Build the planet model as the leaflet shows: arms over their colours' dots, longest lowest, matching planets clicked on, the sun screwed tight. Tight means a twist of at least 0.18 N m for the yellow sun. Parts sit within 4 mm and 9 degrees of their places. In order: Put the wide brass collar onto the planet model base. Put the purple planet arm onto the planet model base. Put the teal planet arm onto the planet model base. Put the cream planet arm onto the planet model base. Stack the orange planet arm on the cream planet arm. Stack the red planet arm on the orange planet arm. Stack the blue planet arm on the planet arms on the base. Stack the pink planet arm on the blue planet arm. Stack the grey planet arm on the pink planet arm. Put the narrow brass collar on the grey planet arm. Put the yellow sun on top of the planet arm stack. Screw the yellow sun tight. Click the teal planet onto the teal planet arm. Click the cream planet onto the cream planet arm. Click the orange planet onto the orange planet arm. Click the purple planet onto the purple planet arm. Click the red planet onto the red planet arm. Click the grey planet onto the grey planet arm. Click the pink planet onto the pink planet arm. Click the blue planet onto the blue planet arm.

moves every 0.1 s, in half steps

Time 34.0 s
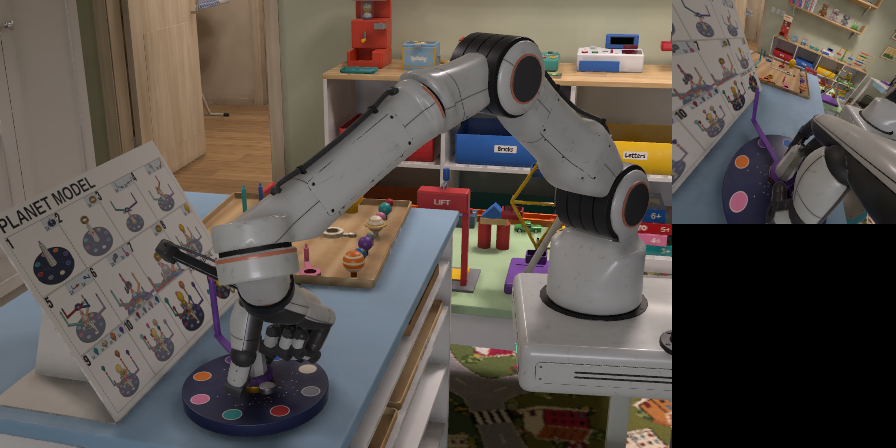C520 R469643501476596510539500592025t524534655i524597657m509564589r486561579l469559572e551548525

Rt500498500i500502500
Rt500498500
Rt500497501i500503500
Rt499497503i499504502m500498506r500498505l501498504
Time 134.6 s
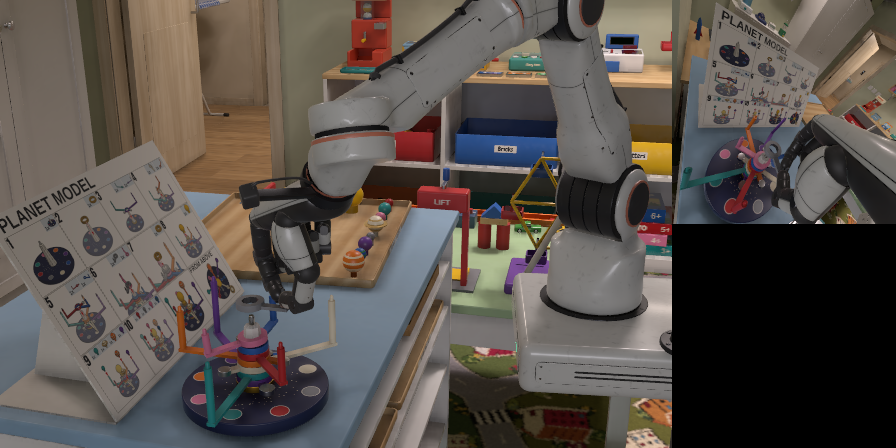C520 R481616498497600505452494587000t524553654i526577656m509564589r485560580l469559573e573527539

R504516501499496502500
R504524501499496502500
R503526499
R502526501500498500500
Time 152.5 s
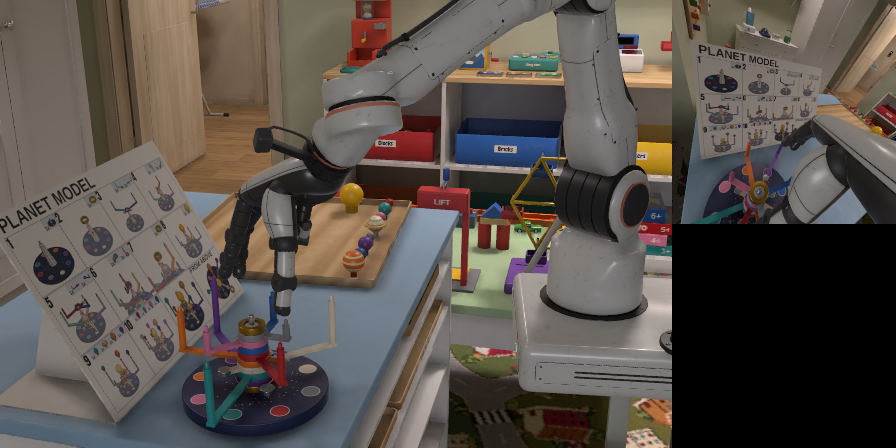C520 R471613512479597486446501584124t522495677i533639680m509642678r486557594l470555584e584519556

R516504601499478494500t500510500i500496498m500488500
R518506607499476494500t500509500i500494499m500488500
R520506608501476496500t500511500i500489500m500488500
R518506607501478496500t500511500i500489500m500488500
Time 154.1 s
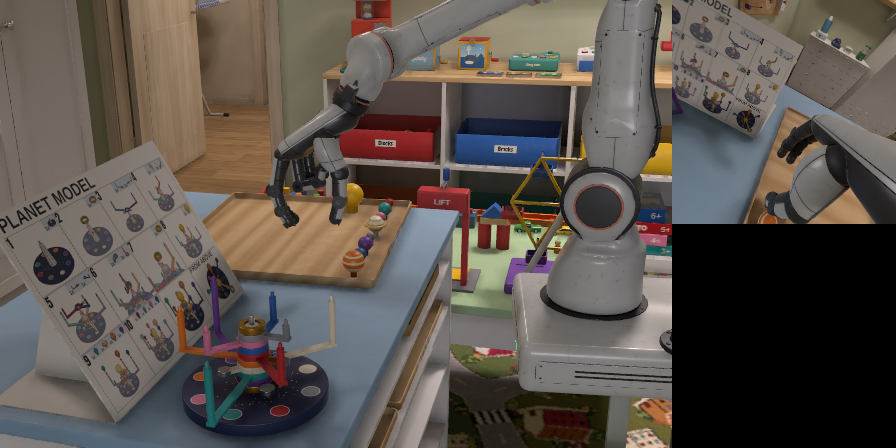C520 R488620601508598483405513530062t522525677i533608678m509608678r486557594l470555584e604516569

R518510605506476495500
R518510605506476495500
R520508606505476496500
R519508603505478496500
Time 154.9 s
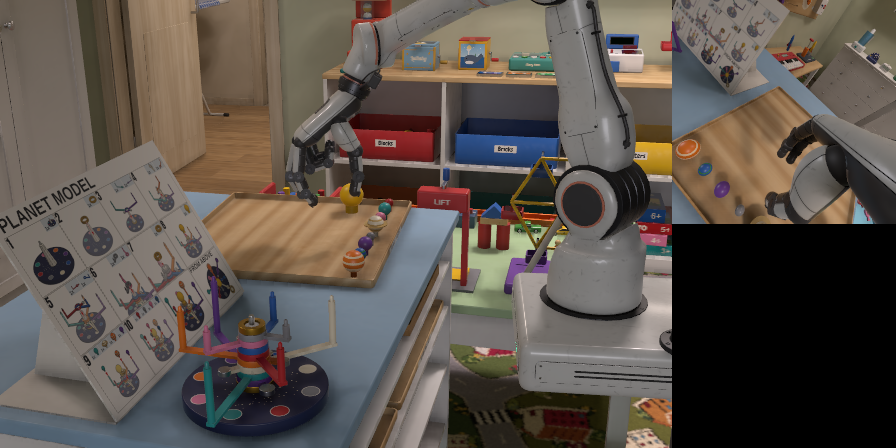C520 R496624645518598493402518497062t522525677i533608678m509608678r486557594l470555584e584520589

R521508600505478496500
R520508601506476495500
R519508603508478496500
R518508600507478497500
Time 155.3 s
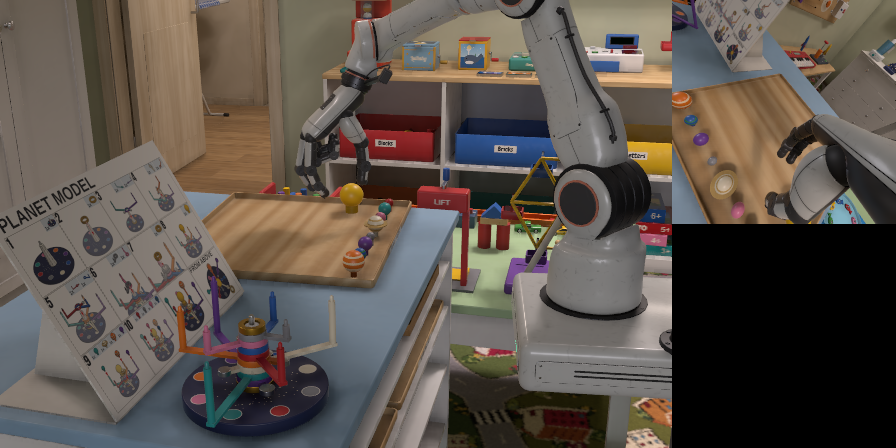C520 R501626671522598501405521479062t522525677i533608678m509608678r486557594l470555584e577527604

R519508596507478497500
R518508580506482499500
R514504561504486498500
R508502537504492498500
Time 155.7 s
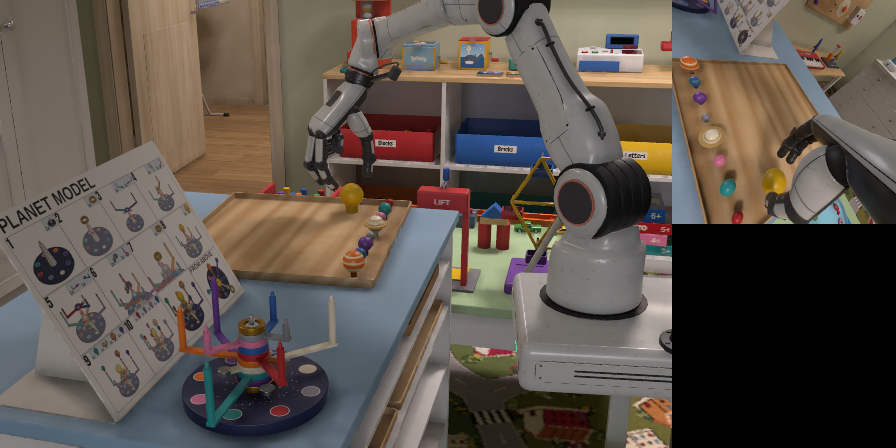C520 R504628689522597507409523466062t522525677i533608678m509608678r486557594l470555584e573535616

hold
hold
hold
hold
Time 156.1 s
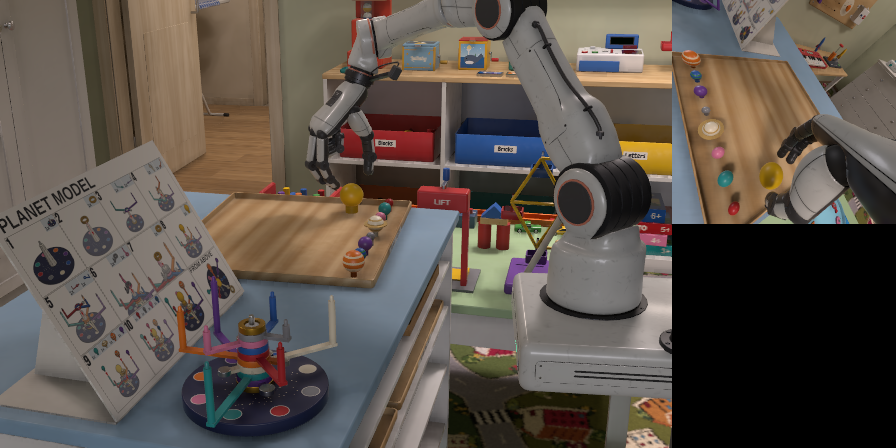C520 R505628691523597508409524465062t522525677i533608678m509608678r486557594l470555584e572536617

hold
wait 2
R501496496
hold
hold
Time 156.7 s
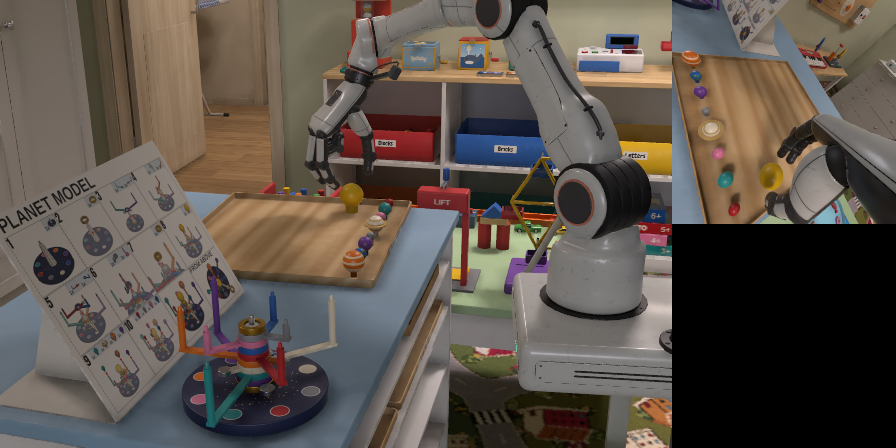C520 R505628691523597508409524465062t522525677i533608678m509608678r486557594l470555584e572536617

R501502498
R502522497
R503542495
R503546495
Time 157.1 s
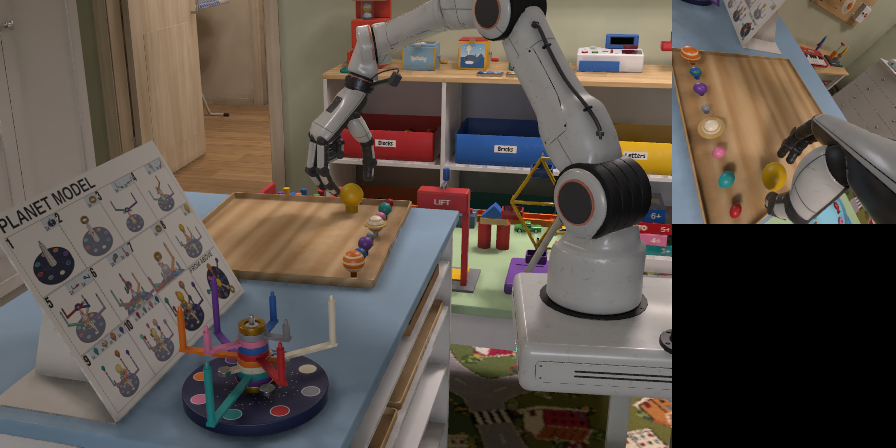C520 R505633690523597508410524465062t522525677i533608678m509608678r486557594l470555584e572537618

R502538497
R501520498
hold
hold
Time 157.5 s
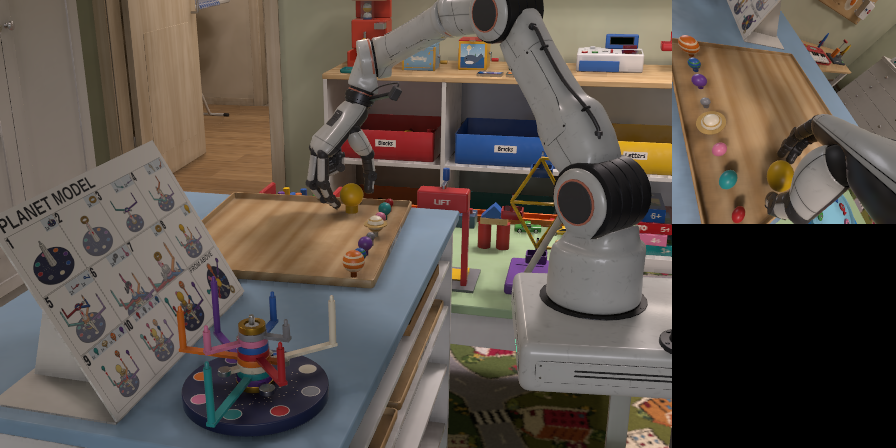C520 R505638690523597508410524465062t522525677i533608678m509608678r486557594l470555584e571538619

hold
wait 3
Rt500505500i500494500m500495500
hold
Rt500505500i500494500m500495500
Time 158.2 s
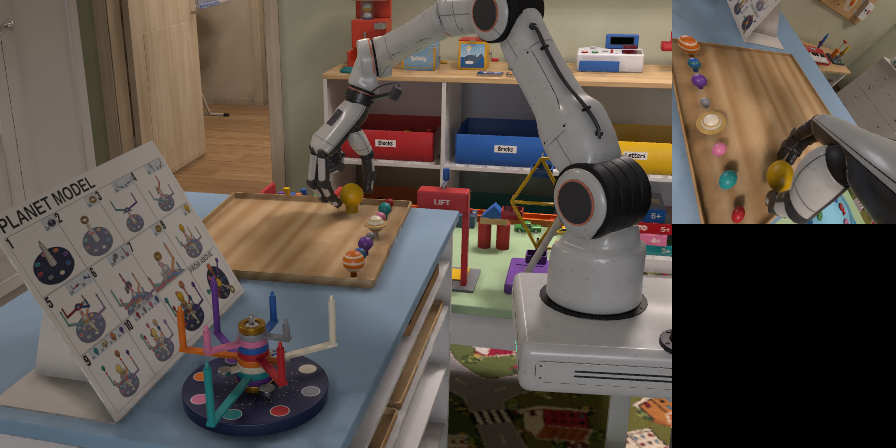C520 R505638690523597508409524465056t522527677i533604678m509605678r486557594l470555584e571537619

Rt500504500i500494500m500495500
Rt500504500i500494500m500495500
Rt500499500i500494500m500495500
Ri500500499m500495500
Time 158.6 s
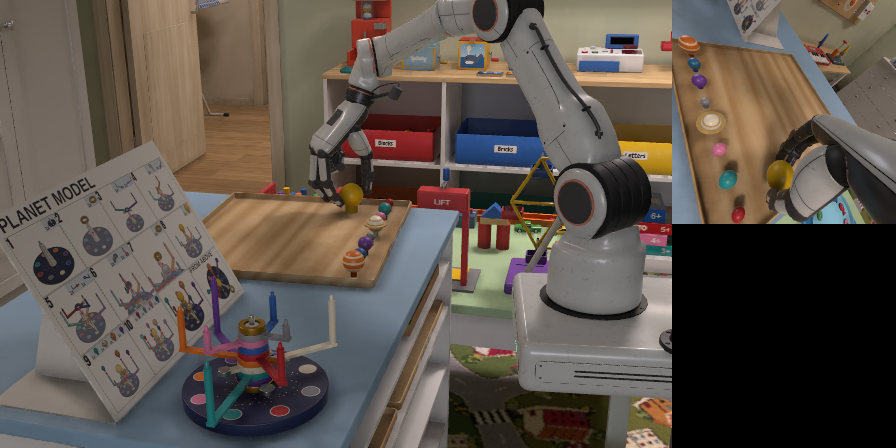C520 R505638690523597508409524465047t522530677i534598679m509599678r486557594l470555584e571537619

Rt500506499i500497499m500499499r500500499
Rt501513498i500496499m500499499r500500496l500501497
Rt501516497i499493499m500497498l501500496
R501490498m500495498r500500496l501501496
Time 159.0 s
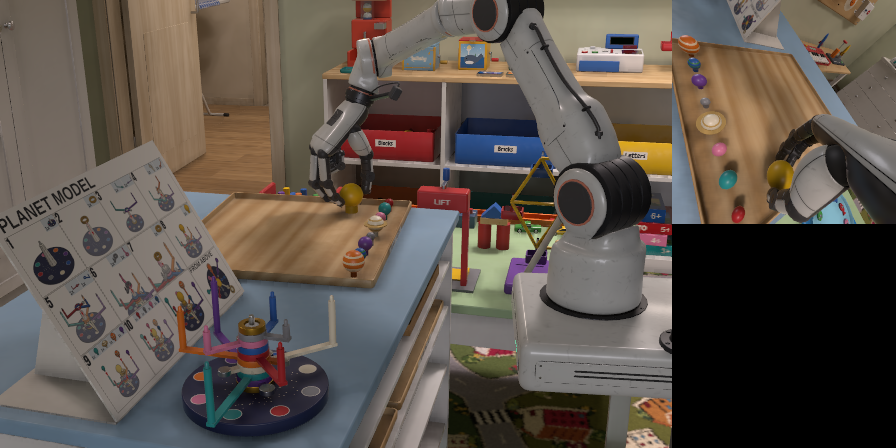C520 R505638690523597508409524465045t522532676i534598678m509599678r486557591l470556582e571537619

R501478498i499492498m500494498r500500496l501501496
R498472482500494500500t501512498r499500496
R493476457500486500500r499501496l500501497
R488482429500478500500r500501496l500501497
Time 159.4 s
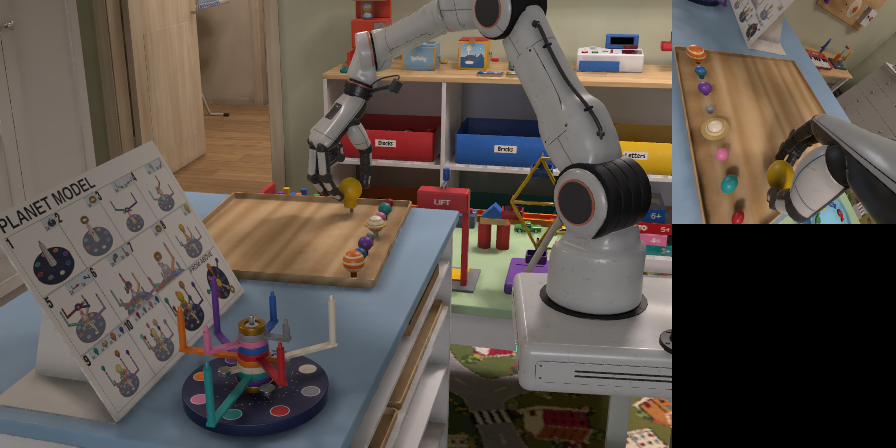C520 R504634688522597509411524462045t522532676i534597678m509598678r486557586l470557578e572535616

R486480408500472500500
R485478398500468500500t501513498r500501496l500501497
R485478395498466499500
R483478394498464499500
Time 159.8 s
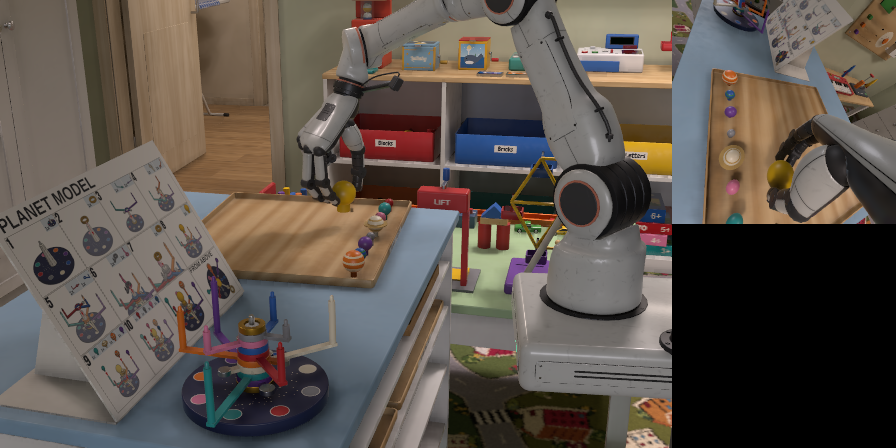C520 R501630668519597515421524444045t522532677i534597678m509598678r486558582l469558574e574528604

R483478394498464499500r499502498l500501499
R483478394497466501500
R483480394496468499500
R483478394497466498500
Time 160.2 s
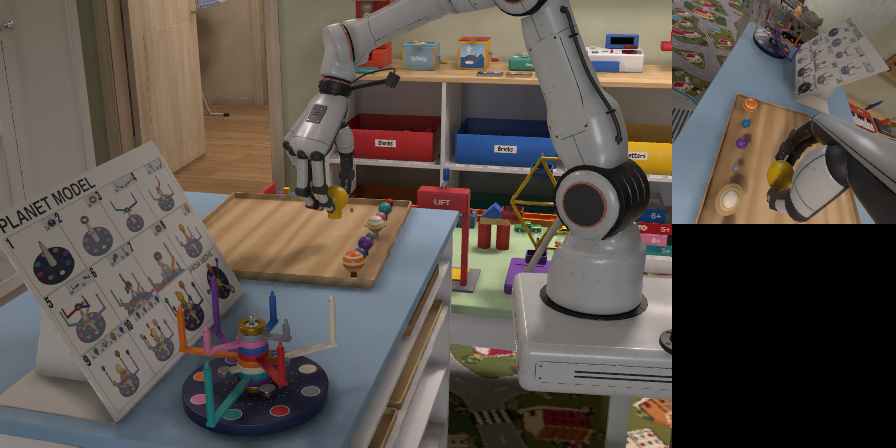C520 R497626645515597520439525425045t522532677i534597678m509598678r486560580l469560573e575524594

R484478392498464499500
R484478392497466501500
R484478397496468499500
R483478394497466498500
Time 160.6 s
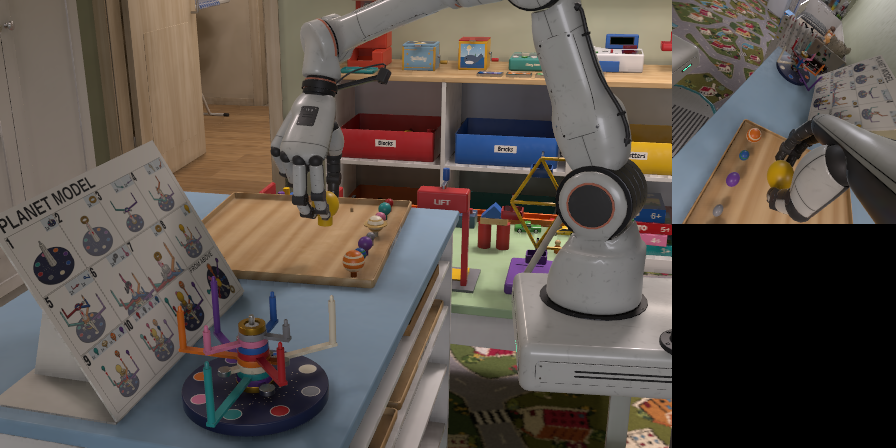C520 R492621622509597523461525411045t522532677i534597678m509598678r486560580l469560573e577521585

R485480395498464499500
R485480395497466501500
R484480397497466501500
R483478394496466499500
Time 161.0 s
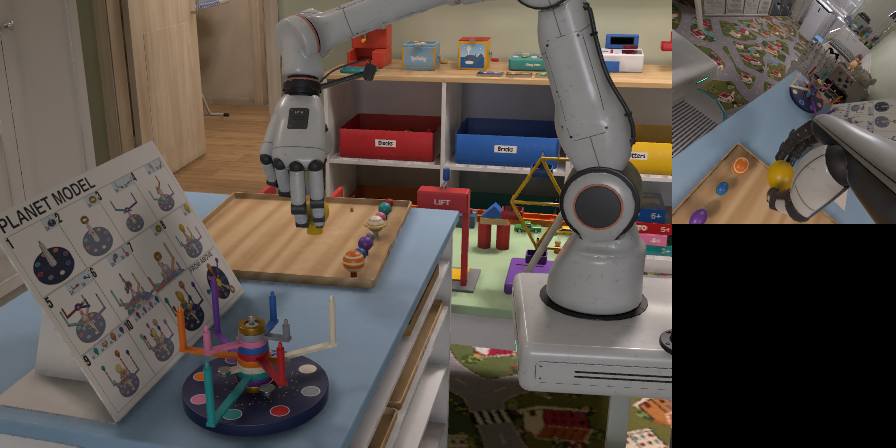C520 R488617600503597525486525404045t522532677i534597678m509598678r486560580l469560573e578520579

R484478397497466501500
R483480398497466501500
R484480397498466499500
R485480398498466499500
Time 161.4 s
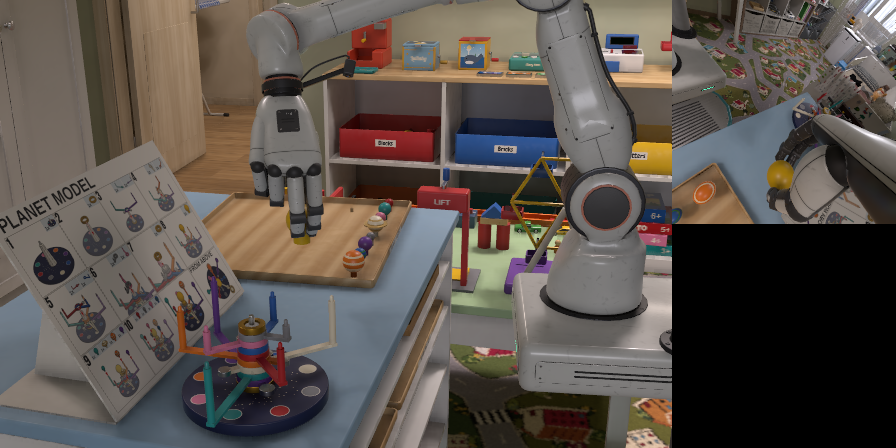C520 R483612574496597525515525404045t522532677i534597678m509598678r486560580l469560573e575521574

R484480397497466501500
R483478398497466501500
R484480399497466501500
R486480400497466501500
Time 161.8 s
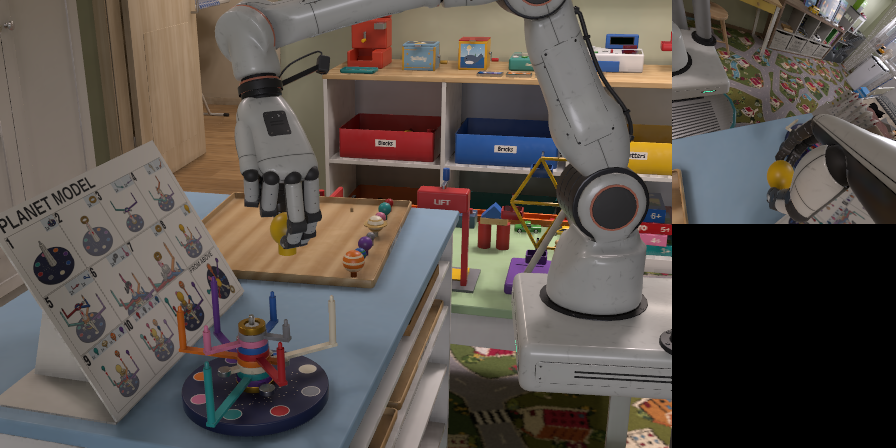C520 R479608551490597523540525412045t522532677i534597678m509598678r486560580l469560573e569523568

R484480399498466499500
R484480399498466499500
R484480399497466501500
R484478399497466501500
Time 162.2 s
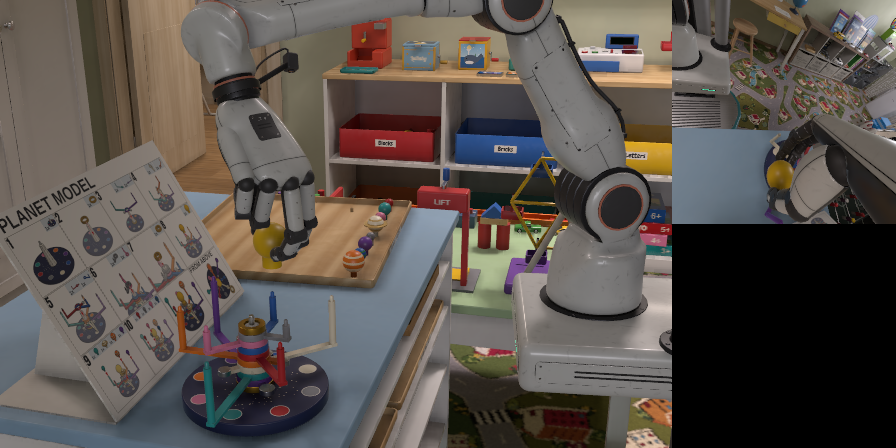C520 R475604528485597519562524425045t522532677i534597678m509598678r486560580l469560573e560528560

R484480399499466502500
R485486402499466502500
R486492408497468501500
R488508429497476501500
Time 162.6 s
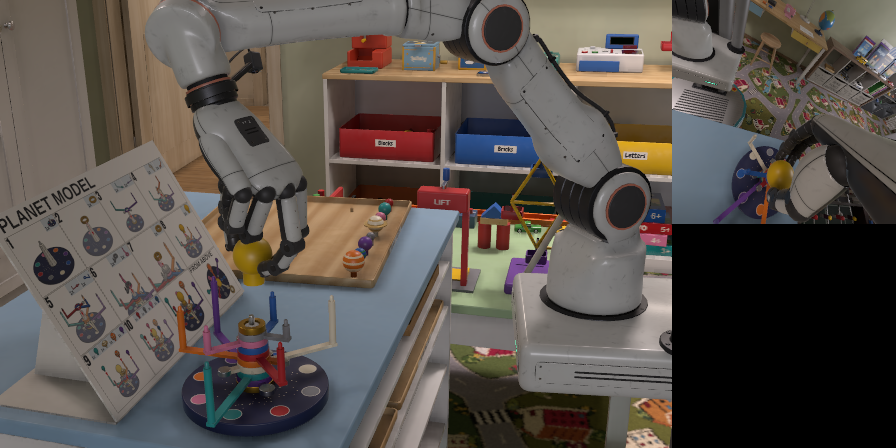C520 R471600508481597515578524442045t521532677i534597678m509598678r486560580l469560573e549537549

R493530461499486502500
R498532489
R502516501t502513498i499492498m500495499r500502499
hold
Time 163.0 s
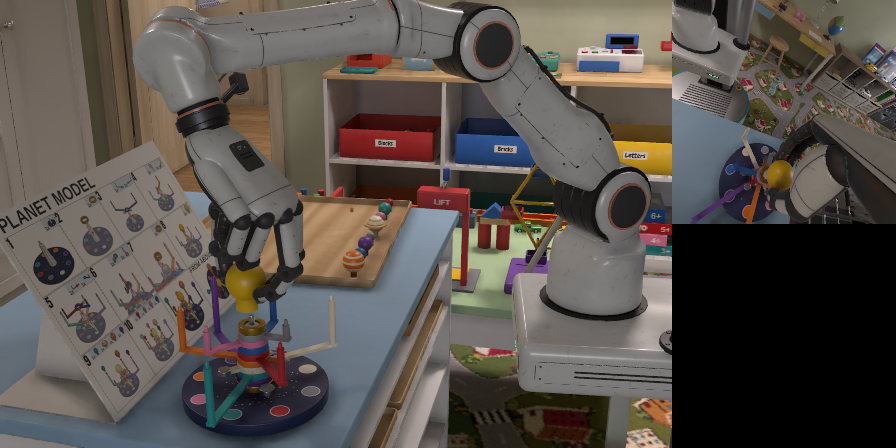C520 R469606500480597513583524449045t521532677i534597678m509598678r486560580l469560573e547540545

hold
hold
hold
R504498505
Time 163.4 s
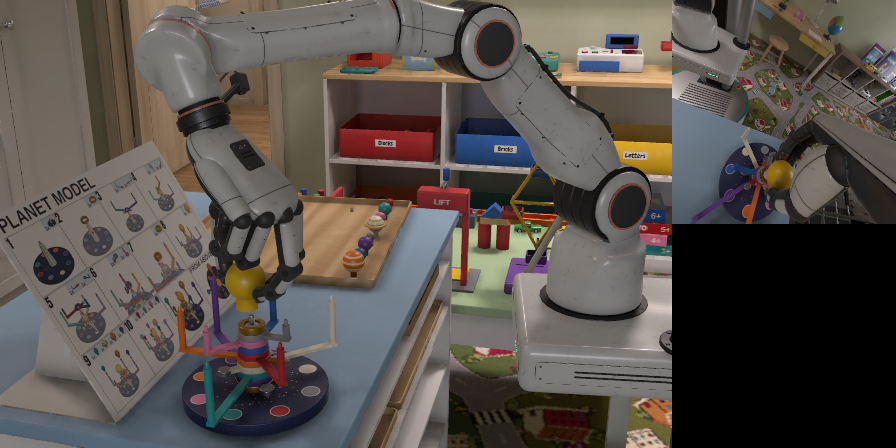C520 R469606500479597512582524449045t522531677i534597678m509598678r486561579l469560572e547540546

R503498507
R502498504
hold
hold
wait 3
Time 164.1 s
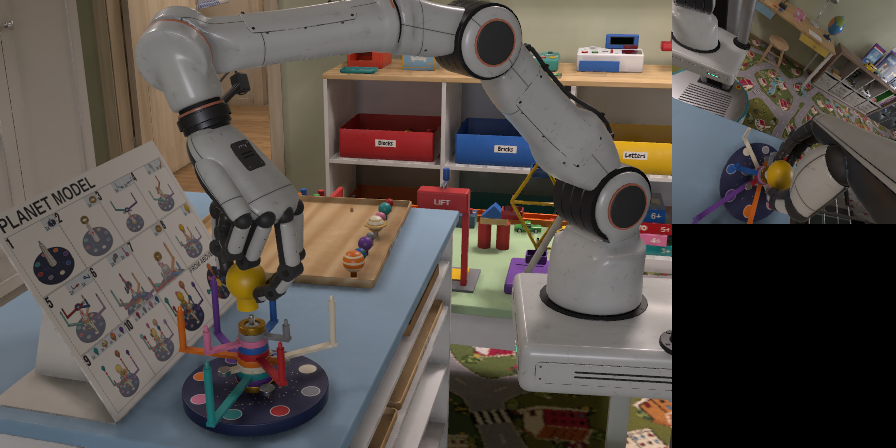C520 R469606501479597512582524449045t522531677i534597678m509598678r486561579l469560572e547540546

R506504502
R509508501
R509510501
R504508501
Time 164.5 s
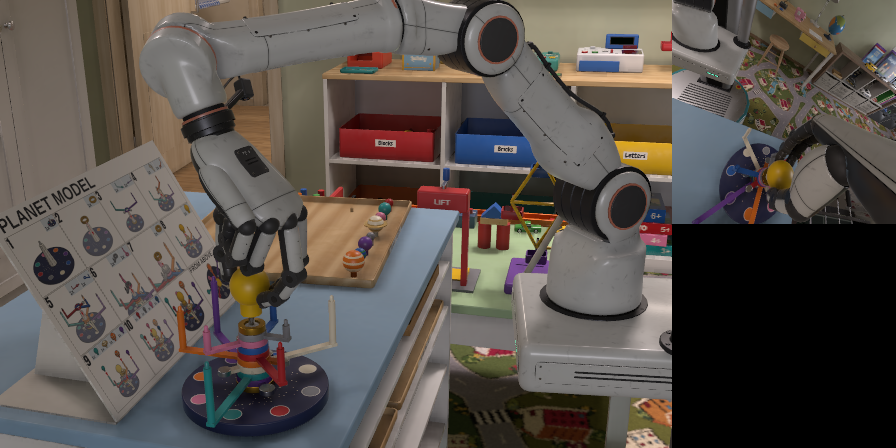C520 R470608501479597512582524449045t522531677i534597678m509598678r486561579l469560572e548539546

R502508501
R503508502
R503508502
R502504501
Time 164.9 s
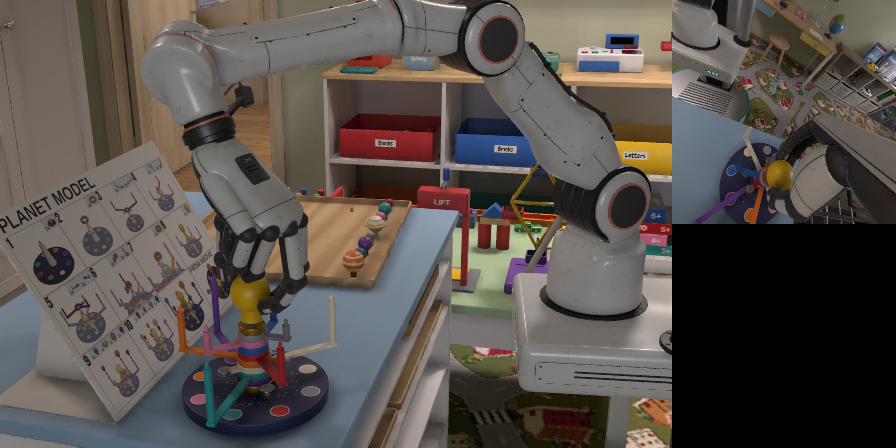C520 R471610501479597512582524449045t522531677i534597678m509598678r486561579l469560572e548539546

R502502501
hold
hold
R502500501500532500500
R500500500501564498500
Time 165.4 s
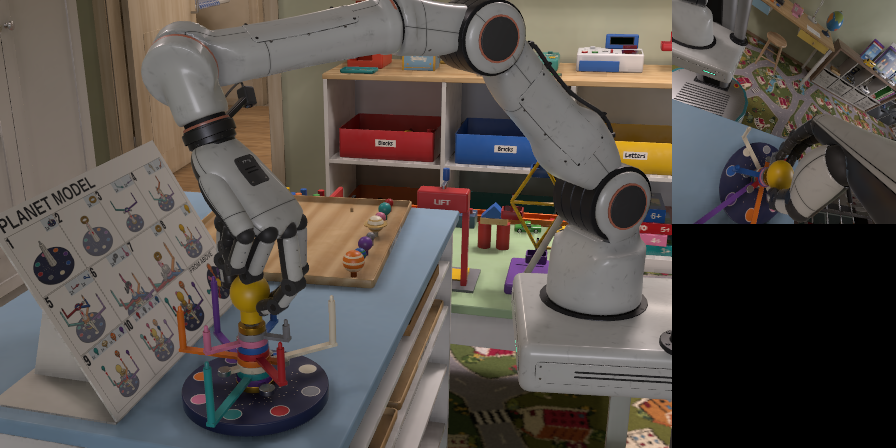C520 R470610501479597513581524447045t522531677i534596678m509598678r486561579l469560572e549538547

R497500501500580500500
R497500501499584502500
R496500502497586501500
R496500502497588501500t504513498
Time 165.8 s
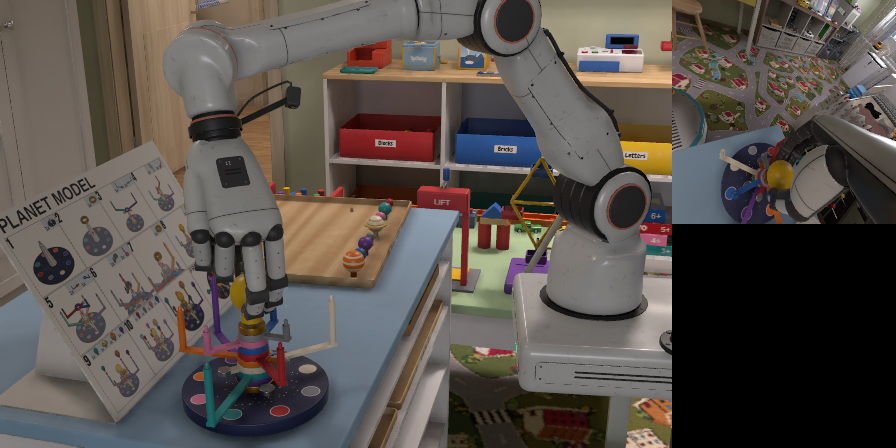C520 R470611500494597524528525407045t521532677i534597678m509598678r486561579l469560572e555532551

R497500505498586503500
R498500506499582504500
R498500506501580503500
R498500506501576503500
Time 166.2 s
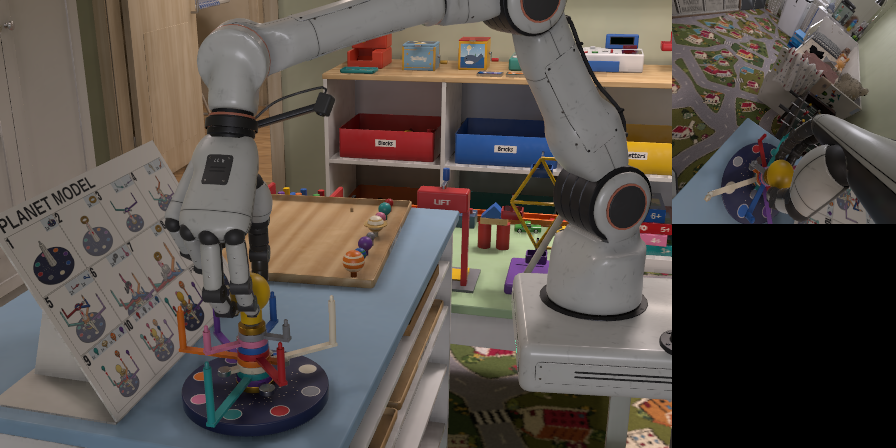C520 R470611500508597524474525407044t522532677i534597678m509599678r486561579l469560572e564526555

R500500507501572503500
R502500508501570503500
R502500508501568503500t501512498i498490498
R503500507502570501500
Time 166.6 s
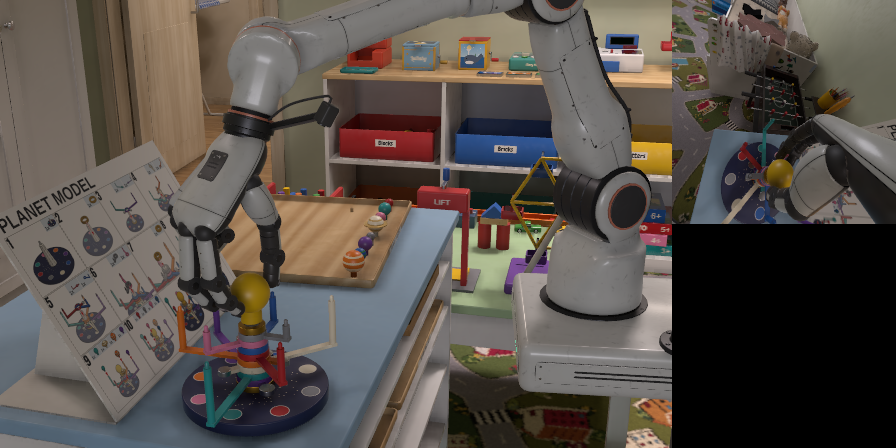C520 R469611501519597516428525435044t523533677i534598678m509599678r486561579l469560572e572523556

R503500507503570502500
R503500509503570502500
R504500508503572499500
R504502508503574499500
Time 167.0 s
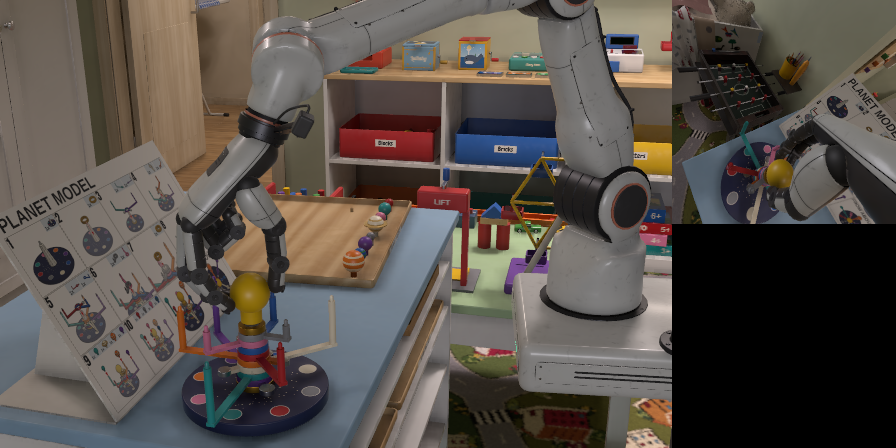C520 R469610501524597502404524487044t523533677i534598678m509599678r486561579l469560572e575522556

R504502508503574499500
R506502509504584498500
R508502510504592498500
R509502508504598498500
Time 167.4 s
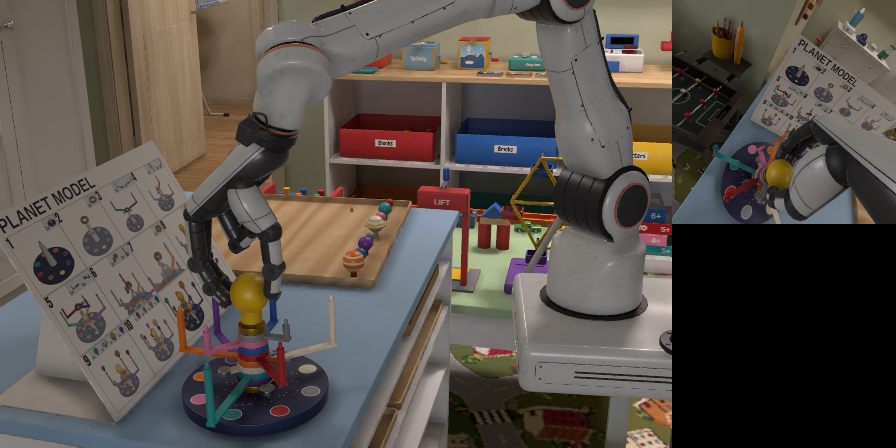C520 R469610501521597487415524547045t524533677i534598678m509599678r486561579l469560572e573523552

R510502507504604498500
R511502505503606495500t498512498
R511502505503608495500
R512502504503606495500
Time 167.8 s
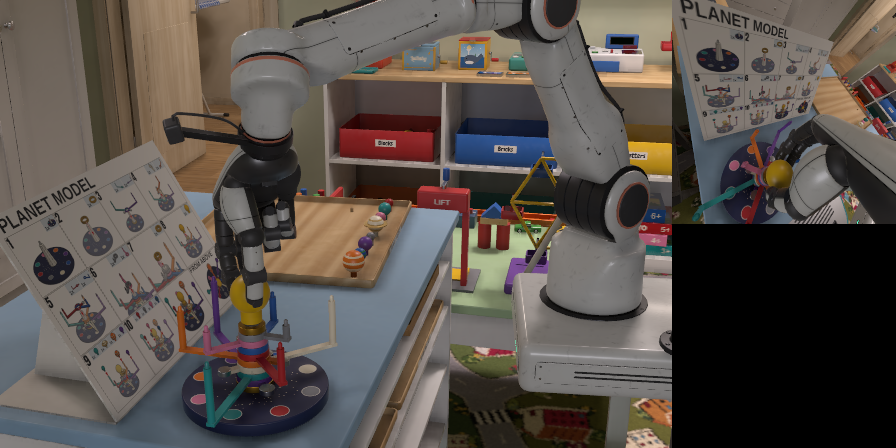C520 R470610502505597476476524594045t524532677i534597678m509598678r486561579l469560572e565529544

R512502501501606496500
R512502501501606496500
R511502498501610496500
R509502497501608496500
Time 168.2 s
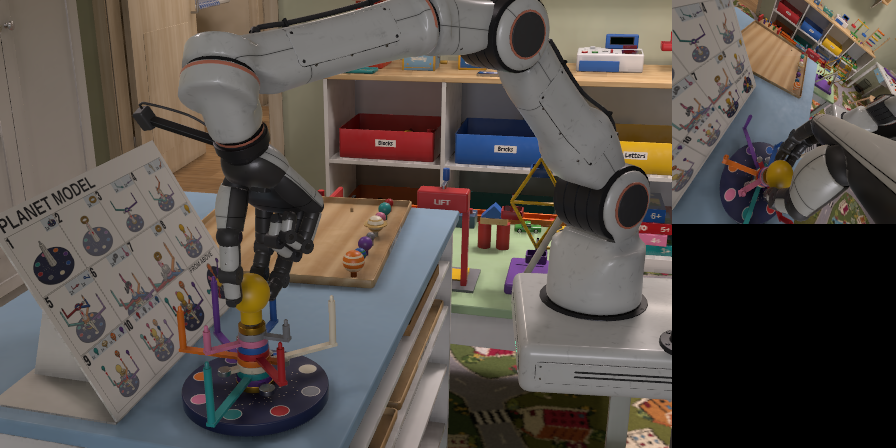C520 R470610502486597480552524582045t523531677i534597678m509598678r486561579l469560572e553538539

R509502497499606497500
R508502496499600497500
R506502495498594496500
R505500496497584498500
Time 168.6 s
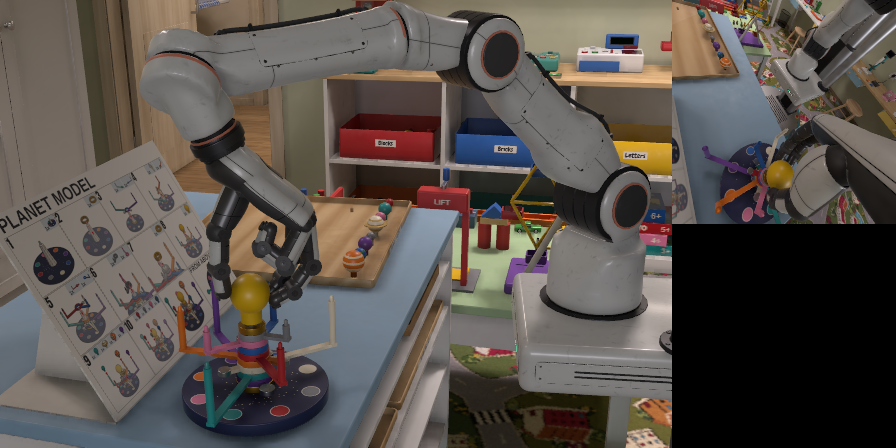C520 R470611501476597495594524522045t522531677i534597678m509598678r486561579l469560572e546543540

R504500498498572499500
R504500498498552499500
R503500499496524499500
R503500502496506499500
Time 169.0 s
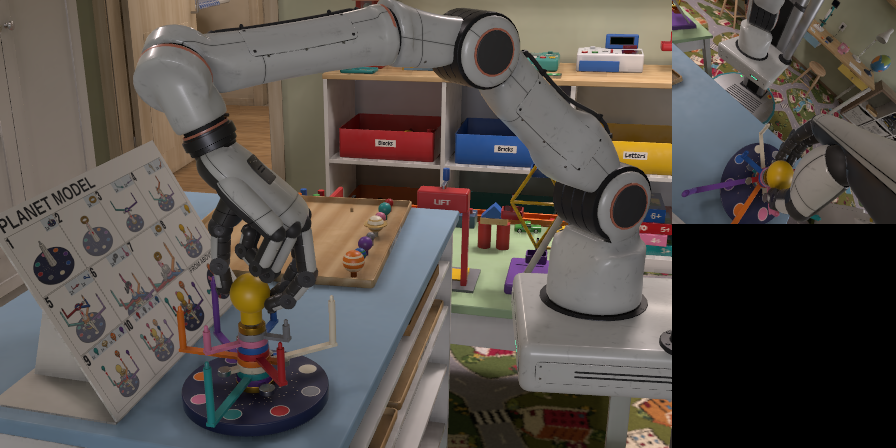C520 R470611501476597505596524484045t521531677i534596678m509598678r486561579l469560572e546542543

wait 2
Rt501508498i499496499m500498499
Rt500501500i500499500m500499500
Rt500499500i500501500m500501500
Rt500499500i500502500m500502500
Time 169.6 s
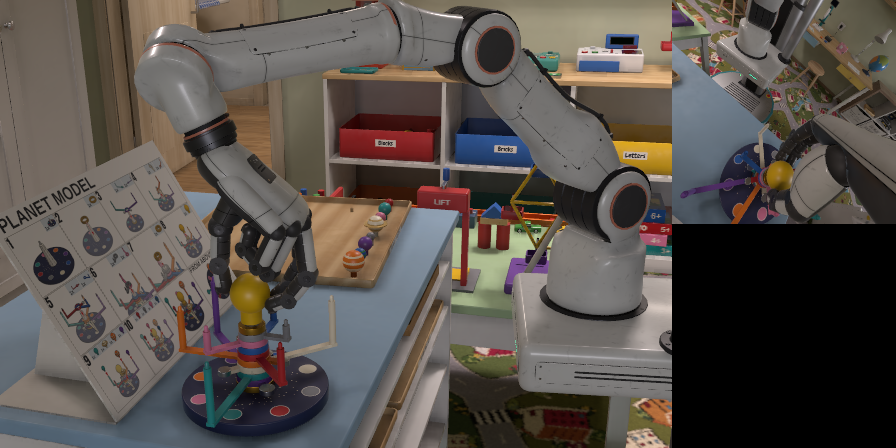C520 R471611501476597504596524484047t521529677i534597678m509598678r486561579l469560572e546542543

R502500501t500499500i500502500m500503500
Rt500498500i500503500m500503500
Rt500495500i500507500m500506500r500499502l500499502
Rt500496500r500497509l501497507
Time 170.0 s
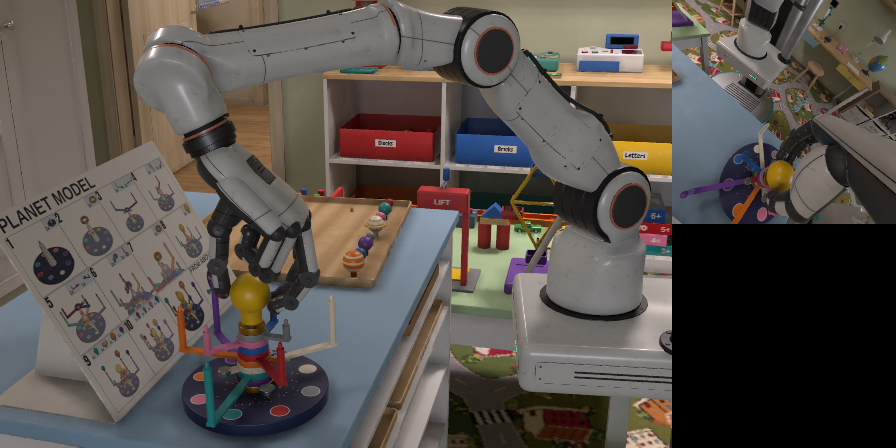C520 R471611501477597504596524484052t521527677i534600678m509602678r486561579l469560573e546542543

Rt500499500r500498506l500498504
Rt500502500r500496506l501498506
R502498504500484500500i500501500r500497505l501499506
R502498504500454500500
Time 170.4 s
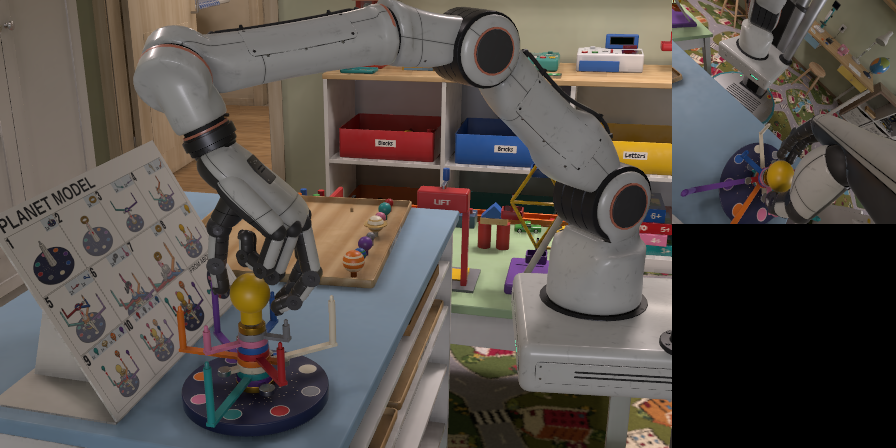C520 R471611501477597502597524489058t521526677i534606678m509606678r486556589l469556581e546542543

R501498506499430502500r500500503
R501498506500416500500r500501502l501500501
R501498506502410501500r500501502
R498500506502402501500r500501502
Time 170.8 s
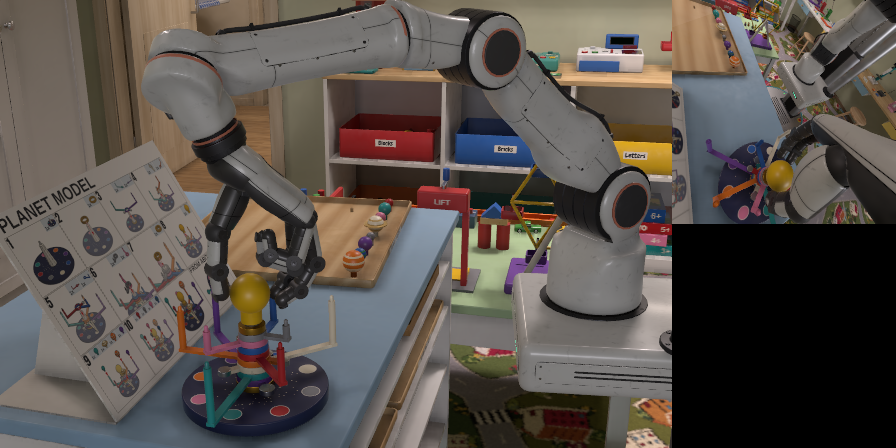C520 R470611501479597487586525545058t521527677i534606678m509606678r486556592l470556584e548542540

R498500506502396501500
R497498505502392501500
R497496505502390501500
R495496504503392502500
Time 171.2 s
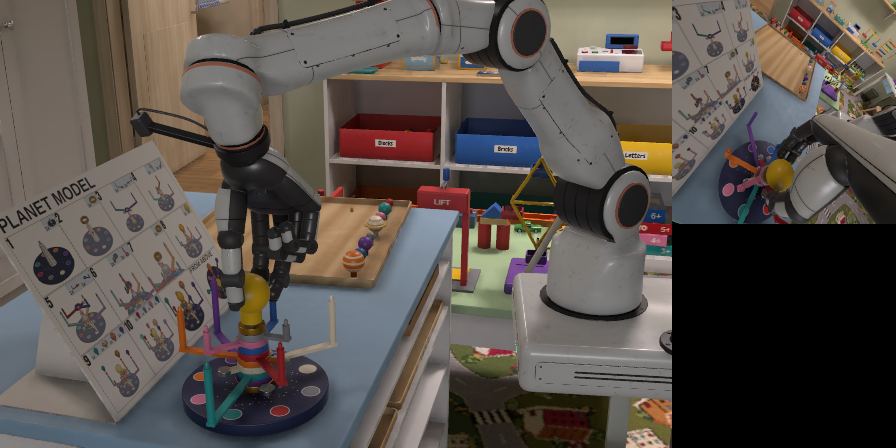C520 R470611501492597476536525590058t521527677i534606678m509606678r486557594l470556584e556535540

R494496501501390503500
R496496499501390503500
R496494499499392504500
R498494496498392503500
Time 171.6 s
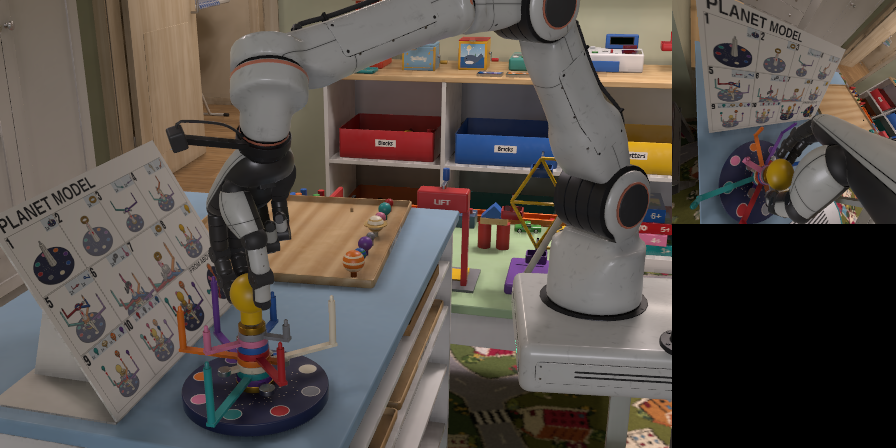C520 R470611502513597479457525587058t521527677i534606678m509606678r486557594l470556584e567527546

R498494496498392503500
R497496498498400503500
R498496496498406503500
R499494497497414505500
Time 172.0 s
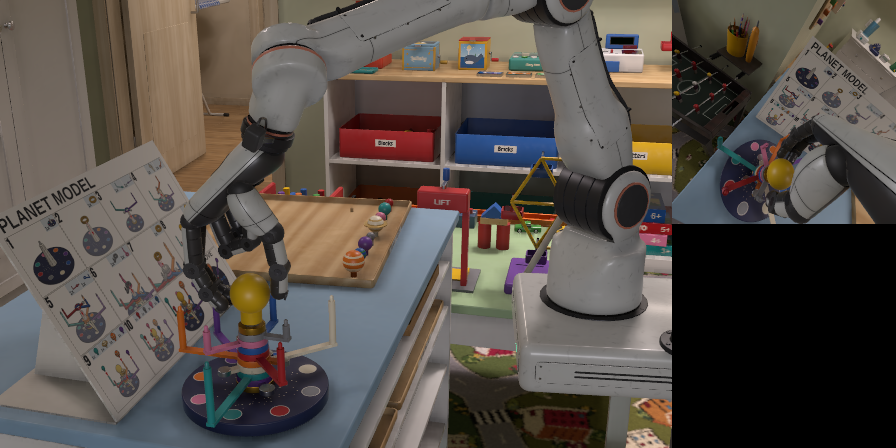C520 R469611501526597496406526522058t521527677i534606678m509606678r486557594l470556584e573523553

R501494498495422504500
R501494498495426504500
R502498497496428502500
R501496498496432502500
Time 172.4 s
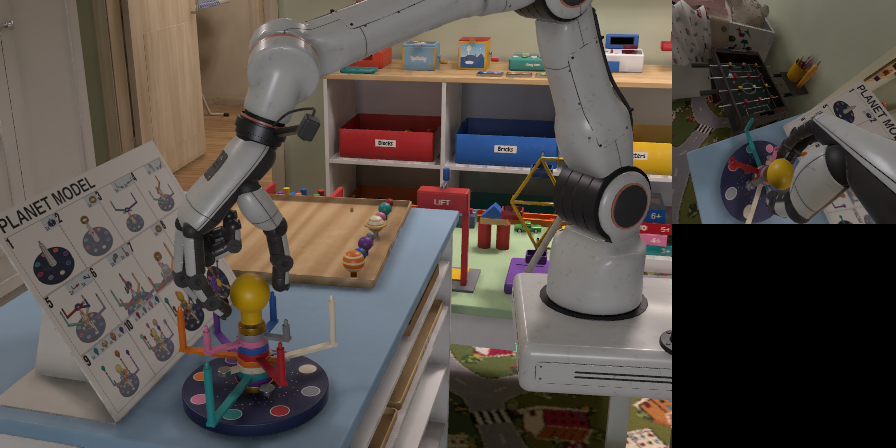C520 R470611501523597510409525466058t521527677i534606678m509606678r486557594l470556584e574522556

R501496498497432501500
R503498499497430501500
R504498498496430499500
R506496499496430499500
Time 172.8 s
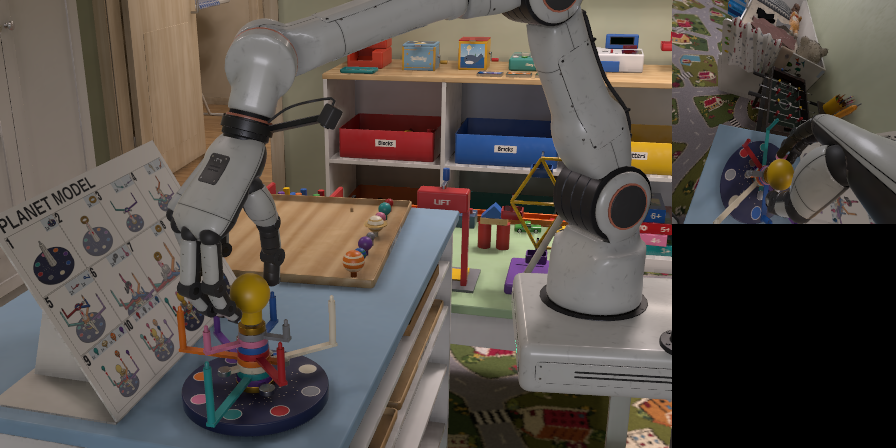C520 R469611501515597520440525424058t521527677i534606678m509606678r486557594l470556584e569524556

R506498499497426501500
R504498501498422499500
R504498501498420499500
R506498502498418499500
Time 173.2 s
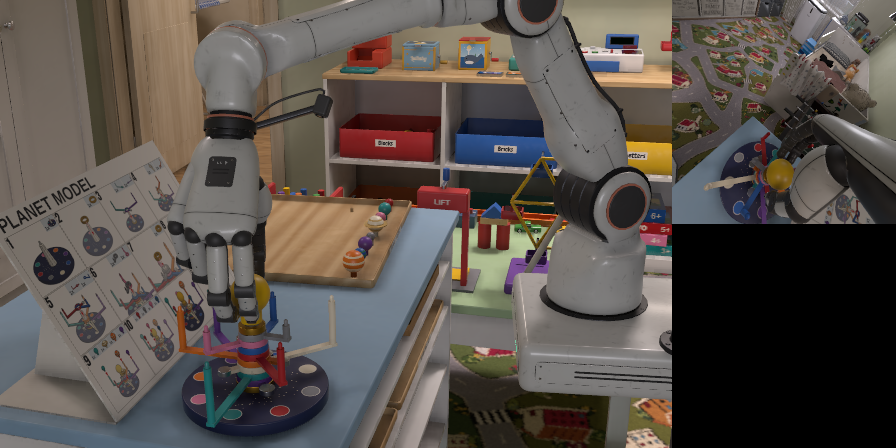C520 R469611500501597525491525403058t521527677i534606678m509606678r486557594l470556584e562528554

R506498502499414497500
R506498502499416497500
R506500502499416497500
R507498505501416498500
